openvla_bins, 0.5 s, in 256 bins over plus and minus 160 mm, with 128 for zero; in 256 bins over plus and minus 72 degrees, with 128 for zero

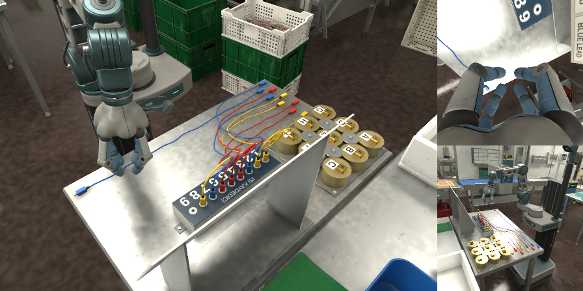R -205 41 749, -4 83 56, -51 47 -72, 30, tips 0 -25 158, 24 0 157, 0 24 157, -24 0 157. Base. Camera 717, -1 -71 -71

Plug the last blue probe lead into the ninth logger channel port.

39 129 155 120 82 139 49 128 128 128 129 128 128 128 128 128 128 128 128 128 128 128
